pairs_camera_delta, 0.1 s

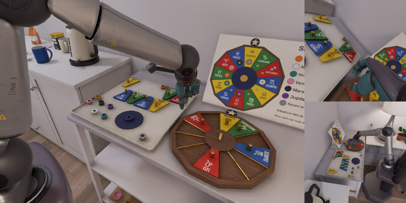R 115 4 667, 6 84 54, 29 -53 80, 26, tips 15 26 124, 24 67 125, 6 68 126, -10 40 66, -21 39 59. Base. Camera 462, -3 -84 -55

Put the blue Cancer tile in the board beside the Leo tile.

position x=-60 y=-30 z=+49 rotation rx=+0.4 ry=-0.8 rz=+0.6 grip=+1 thumb thumb_x=+0 thumb_y=-1 thumb_z=+0 index index_x=+1 index_y=+0 index_z=+0 middle middle_x=+0 middle_y=+0 middle_z=+0 ring ring_x=+0 ring_y=+0 ring_z=+0 little little_x=+0 little_y=+0 little_z=+0 | base forward=+0 left=+0 turn_left=+0.0
